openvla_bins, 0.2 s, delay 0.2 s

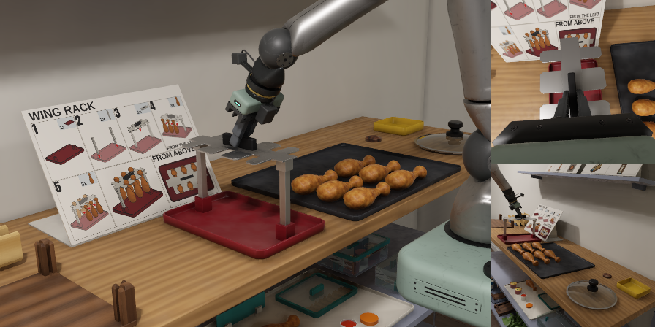R -13 -51 1283, -34 73 59, 70 -23 68, 14. Camera 514, -3 -96 -29

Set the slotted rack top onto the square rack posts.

140 113 131 118 138 130 112
